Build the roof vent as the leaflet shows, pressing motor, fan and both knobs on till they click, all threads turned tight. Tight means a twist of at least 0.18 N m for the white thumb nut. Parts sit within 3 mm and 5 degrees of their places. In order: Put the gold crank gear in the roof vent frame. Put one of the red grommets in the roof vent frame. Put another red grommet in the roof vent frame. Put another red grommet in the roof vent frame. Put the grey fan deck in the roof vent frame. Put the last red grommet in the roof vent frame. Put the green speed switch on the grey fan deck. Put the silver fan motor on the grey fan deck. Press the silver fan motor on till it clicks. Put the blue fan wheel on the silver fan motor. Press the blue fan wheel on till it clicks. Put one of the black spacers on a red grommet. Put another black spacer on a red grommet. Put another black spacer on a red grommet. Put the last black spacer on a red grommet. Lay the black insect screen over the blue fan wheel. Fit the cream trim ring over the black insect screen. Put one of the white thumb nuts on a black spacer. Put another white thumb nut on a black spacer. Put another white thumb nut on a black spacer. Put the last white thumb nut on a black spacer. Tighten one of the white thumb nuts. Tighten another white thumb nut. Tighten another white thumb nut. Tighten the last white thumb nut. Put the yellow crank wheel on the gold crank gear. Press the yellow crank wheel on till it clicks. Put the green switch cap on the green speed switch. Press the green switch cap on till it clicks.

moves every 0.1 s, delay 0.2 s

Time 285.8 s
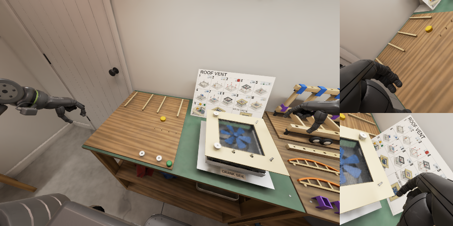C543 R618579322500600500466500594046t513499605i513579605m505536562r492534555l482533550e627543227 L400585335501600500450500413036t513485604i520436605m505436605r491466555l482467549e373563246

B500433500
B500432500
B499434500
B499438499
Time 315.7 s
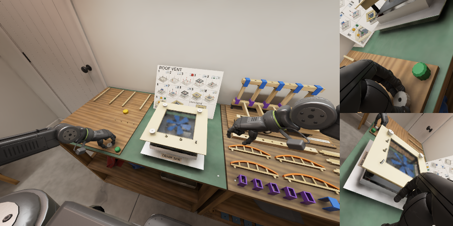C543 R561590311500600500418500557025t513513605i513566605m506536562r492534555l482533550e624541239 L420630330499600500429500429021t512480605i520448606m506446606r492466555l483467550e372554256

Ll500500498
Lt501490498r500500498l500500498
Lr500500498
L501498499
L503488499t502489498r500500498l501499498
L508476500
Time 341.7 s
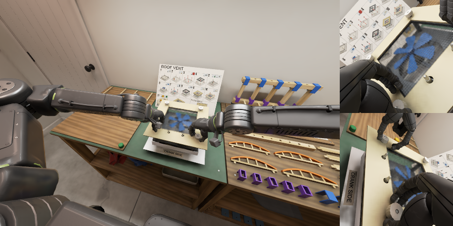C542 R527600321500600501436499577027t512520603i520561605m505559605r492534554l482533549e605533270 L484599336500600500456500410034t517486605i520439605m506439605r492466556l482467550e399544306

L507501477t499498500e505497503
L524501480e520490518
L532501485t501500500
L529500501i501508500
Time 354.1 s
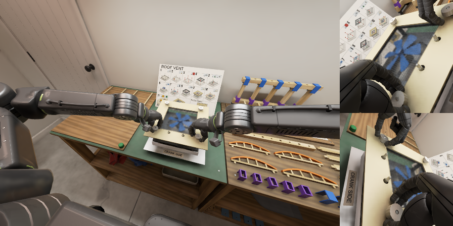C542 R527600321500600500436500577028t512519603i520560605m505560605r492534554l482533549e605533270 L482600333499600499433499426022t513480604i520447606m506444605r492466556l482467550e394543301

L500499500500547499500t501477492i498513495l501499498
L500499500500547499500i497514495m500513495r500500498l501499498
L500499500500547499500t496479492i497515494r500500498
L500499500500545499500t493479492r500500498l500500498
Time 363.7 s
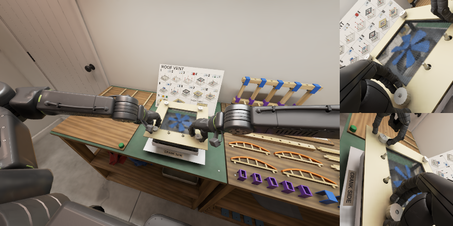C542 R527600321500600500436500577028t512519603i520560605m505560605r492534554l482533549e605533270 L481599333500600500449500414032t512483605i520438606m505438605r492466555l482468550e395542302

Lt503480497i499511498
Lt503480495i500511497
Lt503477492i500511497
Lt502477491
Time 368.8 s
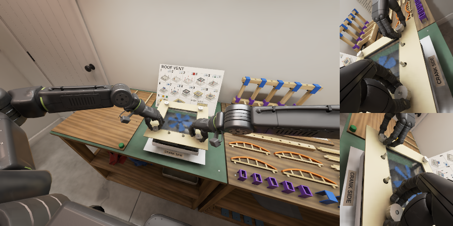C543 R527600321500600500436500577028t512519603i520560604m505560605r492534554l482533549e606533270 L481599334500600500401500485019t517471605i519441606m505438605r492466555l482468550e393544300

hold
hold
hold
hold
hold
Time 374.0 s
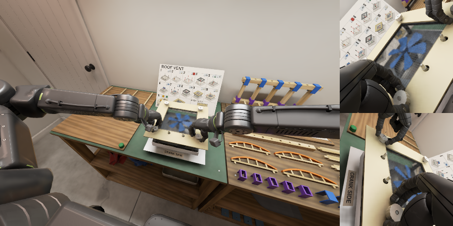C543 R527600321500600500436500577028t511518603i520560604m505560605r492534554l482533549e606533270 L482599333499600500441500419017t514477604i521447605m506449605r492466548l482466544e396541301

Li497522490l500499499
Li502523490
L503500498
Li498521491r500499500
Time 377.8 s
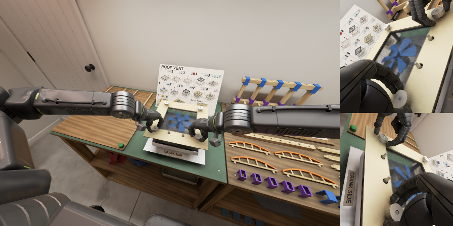C542 R527600321500600500436500577028t512519603i520560604m505560605r492534554l482533549e605533270 L482599333499600500428499431033t514484604i520439605m506438605r491465550l482467545e393542300

L502500500500485500500t499499500l501500503
L501501500500478500500r500500502
L500500501500474500500
L500500501500479500500l500500501
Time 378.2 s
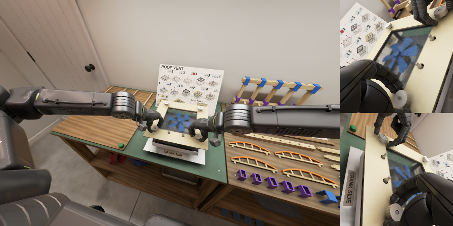C542 R527600321500600500436500577028t512519603i520560604m505560605r492534554l482533549e605533270 L482599333499600500432499427033t513483604i520438605m506438605r492466554l482467549e394542300

hold
L500500501500494500500
hold
hold
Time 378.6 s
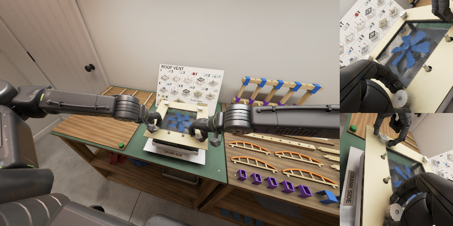C542 R527600321500600500436500577028t512519603i520560604m505560605r492534554l482533549e605533270 L482599333500600500451499413033t513483604i520438605m506438605r492466556l482467550e396541303

hold
Lt500499500i500502500m499502500
Lt500496500i500506500m499505500
Lm500505500
Lt500496500i500506500m500505500
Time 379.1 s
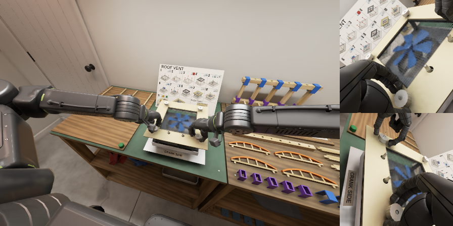C542 R527600321500600500436500577028t512519603i520560604m505560605r492534554l482533549e605533270 L481599333500600500452499412030t513482604i520440606m505440605r492466556l482467550e396541303

Lt500496500i500506500m500505500
Lt500501500i500506500m500505500
Li500502500m500505500
L500501501i500501499m500505500
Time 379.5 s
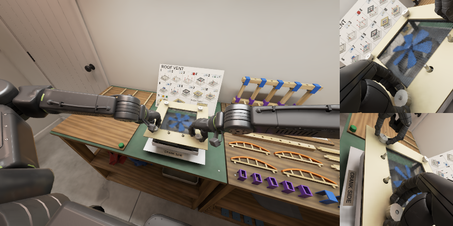C542 R527600321500600500436500577028t512519603i520560604m505560605r492534554l482533549e605533270 L481599333500600500452500412021t513479605i520446606m505446605r492466556l482467550e396541303

Lm500505500
Lt501491498i499507498m500504498r500500499
Lt502480494i498512496m500508495r500500497l500500498
Lt503471489i497517494m499512492
Lt503471489i497517494m499513493l501500498
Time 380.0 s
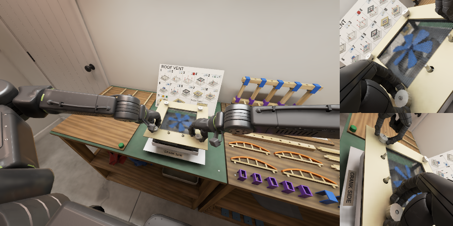C542 R527600321500600500436500577028t512519603i520560604m505560605r492534554l482533549e605533270 L481599333500600500452500412019t513480604i520447605m505449606r492466556l482467550e396542303

Lr500500498l501499498
Lr500500498
Lt504472489i497517493r500500498l500500498
L501500500m499512494r500500498l500500498
hold
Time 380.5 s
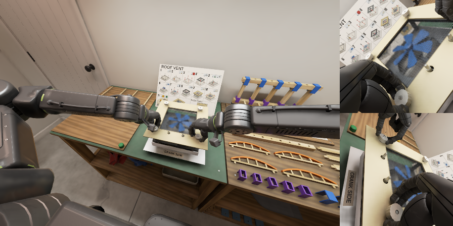C542 R527600321500600500436500577028t512519603i520560604m505560605r492534554l482533549e605533270 L481599333500600500452500412016t512477604i521448606m505450604r492466552l483466547e396542303

Lr500500498l500500498
Lt504477492i497514495m500509496r500499498
Lt504479493m501507497l500499498
Lr500499498
Lr500499499
Lt504476491i496516494m500509496l500499499
Lt504473489i496517493m499511495r500499499
Lt504472488i496518492
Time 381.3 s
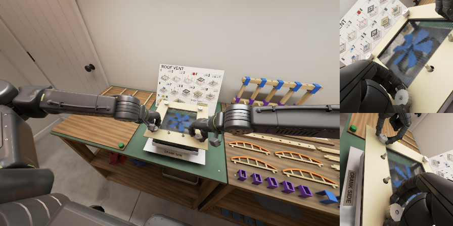C542 R527600321500600500436500577028t512519603i520560604m505560605r492534554l482533549e605533270 L481599333500600500452500412016t512477604i520448606m505451605r492464547l482465542e396542303

hold
Lt504474490i497517493m500510495
L501500500500505501500t504479493i498515495m500507497
L502500500500511501500
L503500499500517500500
L504500499500519500500t503476491i496516493m500509496
L503500499500516500500t503473489i496518492m500510495e496499495
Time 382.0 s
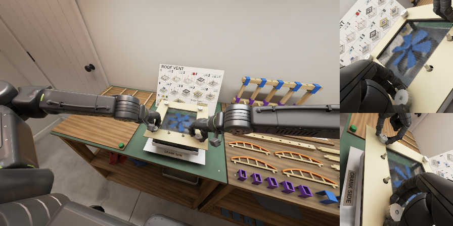C542 R527600321500600500436500577028t512519603i520560604m505560605r492534554l482533549e605533270 L481599333499600500449499414016t513478604i521448606m505451605r492464547l482465542e396542302

Lt503470487i496520491m500510495
L503500498
Lt501470487
hold
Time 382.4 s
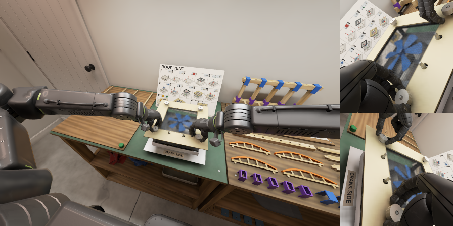C543 R527600321500600500436500577028t511518603i520559604m505560605r492534554l482533549e606533270 L482599333499600500435499424014t515478604i525449605m504452604r492464547l482465542e394542300

hold
L502500500500500500500
hold
Li490518492m500511495
hold
L501500500
hold
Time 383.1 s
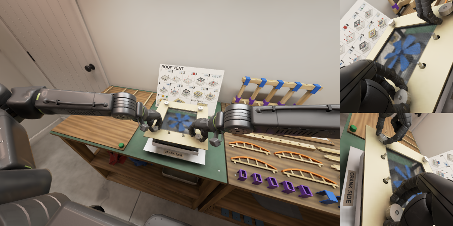C542 R527600321500600500436500577028t512519603i520560604m505560605r492534554l482533549e605533270 L482599333499600500434499425015t513477604i521448606m503450605r492464547l482465542e394542301

Lt505471488i497520491m502513493
hold
Lt504476491i498516493m501512494
Lt501490497i499507498m499505498
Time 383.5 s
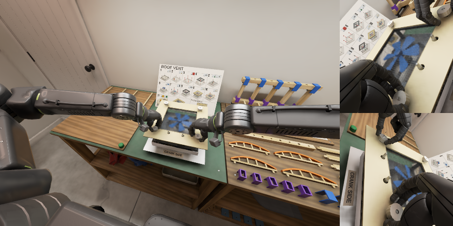C542 R527600321500600500436499577028t512520603i520561605m505560606r492534554l482533549e605533270 L482599333499600500434500425016t512477604i519448606m504449606r492464547l482465542e394542301

Lt498500500i501500500m498499501
Lt498501500i499500500m499498501
Lt498501500i500499500m499497500
Lt499501500i500499500m499497500
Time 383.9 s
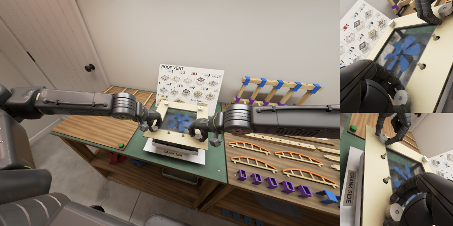C542 R527600321500600500436500577028t512519603i520560605m505560606r492534554l482533549e605533270 L482599333499600500434499425020t513479604i520446606m504449606r492464547l482465542e394542300

Lt499504499i500495499m499494499r500500501l500500501
Lt500506500i500491499m500491500r500500503l500501503
Lt500504500i500493499m502493500r500503504l501503503
Lt501501501i500497500r500502505l500501503
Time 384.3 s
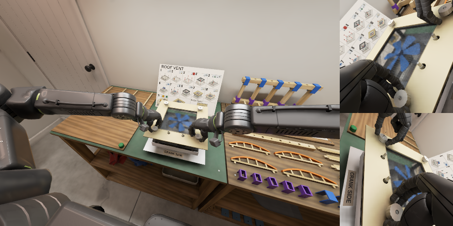C542 R527600321500600500436500577028t512519603i520560605m505560606r492534554l482533549e605533270 L481599333499600500434499425025t512482604i520443606m503444605r492464547l482465543e394542300

Lr500501502
Lr500500502l500500502
L501500501500499500500t500499500r500500502
L501500501499495500500
L501500501499489500500r500500502l500500501
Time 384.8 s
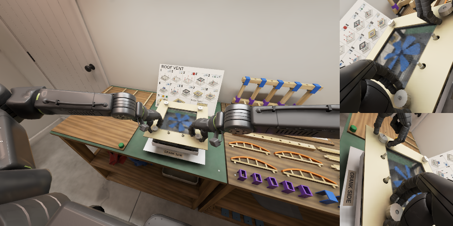C542 R527600321500600500436500577028t512519603i520560605m505560606r492534554l482533549e605533270 L481599333499600500434499425033t513484605i520438605m505439606r492466552l482467547e394542300

L500500501500483500500r500500502l500500501
L499500502500481500500l500500501
L499500502500485500500l501500502
L499500501500491500500
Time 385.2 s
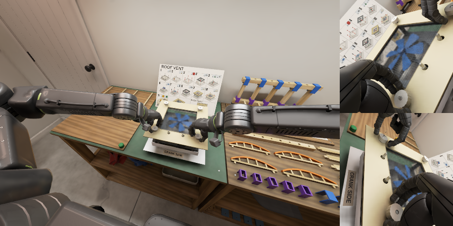C542 R527600321500600500436500577028t512519603i520560605m505560606r492534554l482533549e605533270 L482599333499600499441499419032t513483605i520438605m505439606r492467554l482467548e395541301

hold
hold
hold
hold
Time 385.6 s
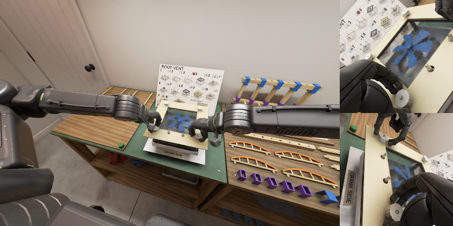C542 R527600321500600500436500577028t512519603i520560605m505560606r492534554l482533549e605533270 L481599333500600499452499412032t513483605i520438605m505439606r492466555l482467550e396541303

Lt500495500i500505500m501506500
hold
Lt500495500i500505500m500506500
Lt500495500i500505500m500506500
Lt500500499i500505500m500506500
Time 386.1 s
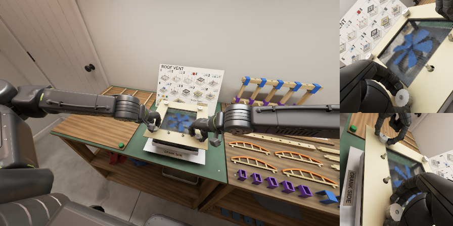C542 R527600321500600500436500577028t512519603i520560605m505560606r492534554l482533549e605533270 L481599333499600499452499412023t513479605i520443605m506444606r492466555l483467550e396541303

Lt500501500i500506500m500506500
Li500501500m500506500
L501501501t501491499i500504499m500504498
Lt503472490i498514495m499512493r500499498l500500499
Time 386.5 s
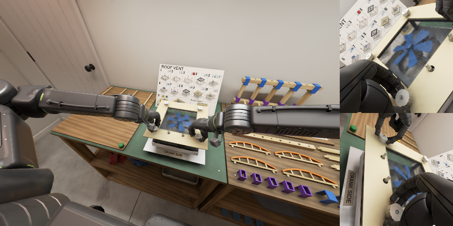C542 R527600321500600500436500577028t512519603i520560605m505560606r492534554l482533549e605533270 L481599333499600499452499412020t512480605i520446606m505450606r492466555l483467550e396541302

Lt506458478i497522490m498520487r500500497l500500498
Lt505464483i497519492m499517490
Lt506463481i498521491m499518490r500500498l500500498
Lt507459477i500524489m499520488r500500498l500500498
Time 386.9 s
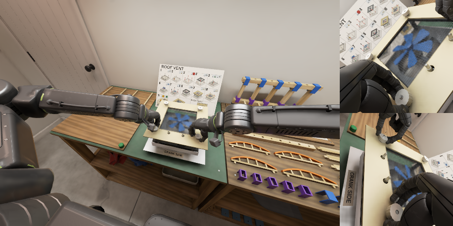C542 R527600321500600500436500577028t512519603i520560605m505560606r492534554l482533549e605533270 L481599333499600499452499412015t511477604i516447605m505452605r492466553l482467548e396541303

Lt508456473i497526487m500519488r500500498
Lt508455471i496528486r500500498l501500498
Lr500500498
Lr500500498l500499498
L503500500500501500500
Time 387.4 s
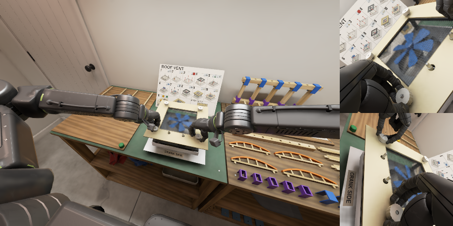C542 R527600321500600500436500577028t511519603i520560604m505560605r492534554l482533549e606533270 L481599334499600499452499412012t513476604i520447606m505455604r492466550l483467545e396541302

hold
L503500500500502500500r499499499l500499499
L504500500
L504500500500502500500
L504500500500503500500
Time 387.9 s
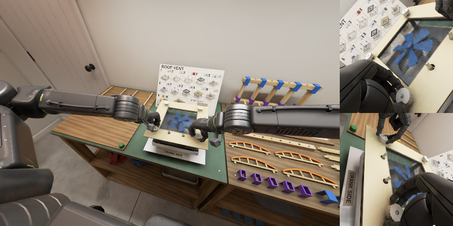C542 R527600321500600500436500577028t511519603i520560604m505560605r492534554l482533549e606533270 L481599334499600500451500413012t513476604i520447606m505455604r492466548l482465544e396541302

Lt506456471i496528485m499517489r500499499l500500499
L504500499
hold
L504500500499501500500
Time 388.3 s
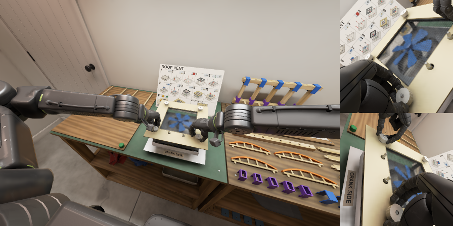C542 R527600321500600500436500577028t511519603i520560604m505560605r492534554l482533549e606533270 L481599333499600500449500414011t513475604i520447606m504456604r491465547l482465543e396542302

hold
Li495529484m499515489r500499499
hold
hold
L505499499500506500500
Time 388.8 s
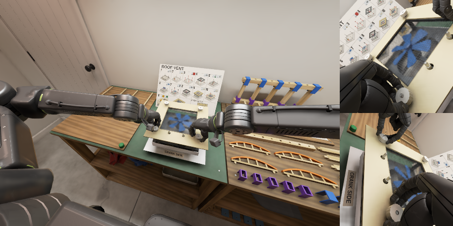C542 R527600321500600500436500577028t511519603i520560604m505560605r492534554l482533549e606533270 L481599333499600499449499414011t513475604i520447606m504456604r492465547l482465543e396542302

L506499498500511500500i494528485m499515491
L506499498500515500500
L507499498500515500500
L507499498500512500500
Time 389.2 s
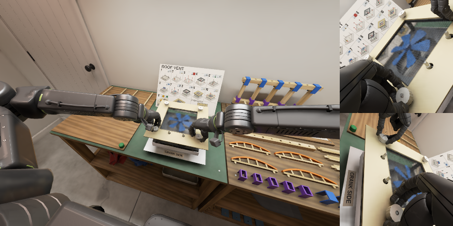C543 R527600321500600500436500577029t511518603i520559604m505560605r492534554l482533549e606533270 L481599333499600499444499417011t513475604i521447605m505456604r492464547l482465543e395542301

hold
Li495530484m500512491
hold
hold
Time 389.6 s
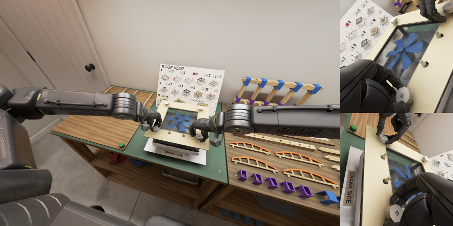C543 R528600321500600500436500577029t511518603i520559604m505560605r492534554l482533549e606533270 L482599333499600500436499423011t514476604i520446605m504457604r492464547l482465543e395542300

hold
L506499498500505500500t506453466i495532482m500514490
L506499497500509500500t507451462i495533481m500516489
L507499497500512500500t507451461i495534480e499497498
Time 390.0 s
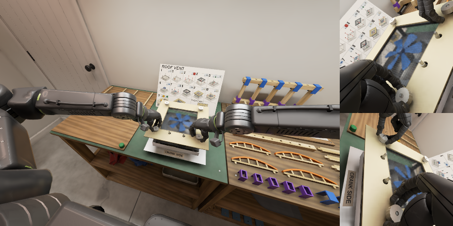C543 R528600321500600500436500577029t511518603i520559604m505560605r492534554l482533549e606533270 L482599333499600500435499424011t514476604i520446605m504457604r492464547l482465543e395542300

L507499496499513500500
L507500496499510500500t508451460i495532482m499520482
hold
hold
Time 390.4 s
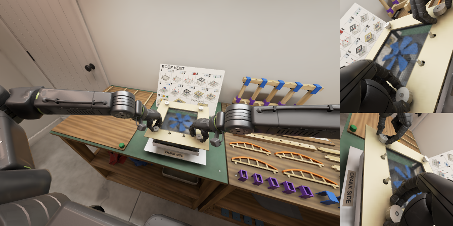C543 R528600321500600500436500577029t511517603i520558604m505560605r492534554l482533549e607533269 L482599333499600500427499431011t515475604i519446606m504458604r492464547l482465543e394542299

Lm499510492
Lm499507495
hold
Lt503458474i497525489m500505496
L506500498500499500500t500483495i499509498m500502499
